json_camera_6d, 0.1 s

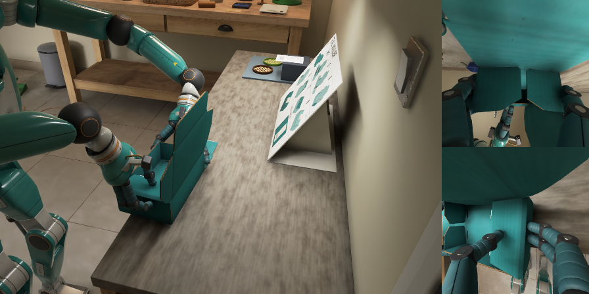R -164 100 755, 34 61 72, -20 79 -57, 39, tips 0 -28 145, 12 28 147, -12 28 147. L -119 28 928, -15 95 -27, 98 11 -16, 126, tips 0 84 141, 12 -65 147, -12 -67 149. Base. Camera 1383, 2 -82 -57
{"right": {"position": [-0.164, 0.100, 0.755], "rotation": [0.917, -0.054, -0.394, -0.200, 0.794, -0.574], "gripper": 0.039, "thumb": [0.000, -0.028, 0.145], "index": [0.012, 0.028, 0.147], "middle": [-0.012, 0.028, 0.147]}, "left": {"position": [-0.119, 0.028, 0.928], "rotation": [0.123, 0.289, 0.949, 0.981, 0.110, -0.161], "gripper": 0.126, "thumb": [0.000, 0.084, 0.141], "index": [0.012, -0.065, 0.147], "middle": [-0.012, -0.067, 0.149]}, "base": [0.000, 0.000, 0.000]}

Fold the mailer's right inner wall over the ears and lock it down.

{"right": {"position": [-0.163, 0.107, 0.761], "rotation": [0.912, -0.071, -0.405, -0.225, 0.739, -0.635], "gripper": 0.044, "thumb": [0.000, -0.031, 0.146], "index": [0.012, 0.029, 0.147], "middle": [-0.012, 0.029, 0.147]}, "left": {"position": [-0.119, 0.029, 0.928], "rotation": [0.120, 0.288, 0.950, 0.981, 0.111, -0.158], "gripper": 0.117, "thumb": [0.000, 0.064, 0.149], "index": [0.012, -0.050, 0.150], "middle": [-0.012, -0.054, 0.152]}, "base": [0.000, 0.000, 0.000]}
